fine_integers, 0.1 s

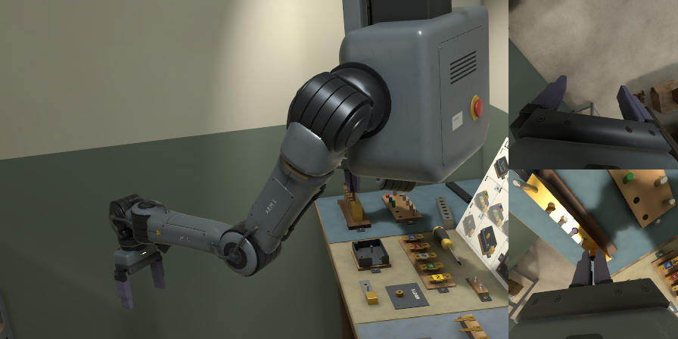R 447 -536 109, -1 -1 -100, -99 -12 1, 10. L 609 221 94, 0 0 -100, 0 100 0, 94. Camera -462 1088 777, 60 -75 -29, -80 -59 -12
44686,-53564,10938,23454,-20753,5,1047,60873,22149,9443,3,-31415,-17,9400

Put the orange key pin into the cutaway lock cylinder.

44684,-53575,9987,23462,-20747,7,47,60885,22140,9449,18,-31417,-17,9400
